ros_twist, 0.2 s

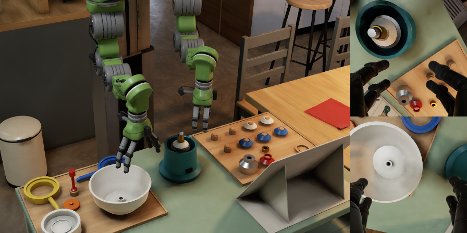R 493 -368 184, 0 0 -100, -14 99 0, 126, tips 18 -74 147, 18 74 147, -18 74 147, -18 -74 147. L 475 -69 188, 0 -1 -100, -64 77 -1, 63, tips 19 39 147, 18 -39 147, -18 -39 146, -18 39 147. Base. Camera 1540 -1131 1144, -64 56 -53, 65 76 2

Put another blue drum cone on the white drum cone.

right_twist: {linear: {x: 0.000, y: 0.000, z: 0.000}, angular: {x: 0.00, y: 0.00, z: 0.00}}
right_gripper: {position: 0.126}
right_thumb: {thumb_x: 0.000, thumb_y: 0.000, thumb_z: 0.000}
right_index: {index_x: 0.000, index_y: 0.000, index_z: 0.000}
right_middle: {middle_x: 0.000, middle_y: 0.000, middle_z: 0.000}
right_ring: {ring_x: 0.000, ring_y: 0.000, ring_z: 0.000}
left_twist: {linear: {x: 0.032, y: 0.197, z: -0.110}, angular: {x: 0.00, y: 0.00, z: 0.00}}
left_gripper: {position: 0.063}
left_thumb: {thumb_x: 0.000, thumb_y: 0.000, thumb_z: 0.000}
left_index: {index_x: 0.000, index_y: 0.000, index_z: 0.000}
left_middle: {middle_x: 0.000, middle_y: 0.000, middle_z: 0.000}
left_ring: {ring_x: 0.000, ring_y: 0.000, ring_z: 0.000}
cmd_vel: {linear: {x: 0.000, y: 0.000}, angular: {z: 0.00}}
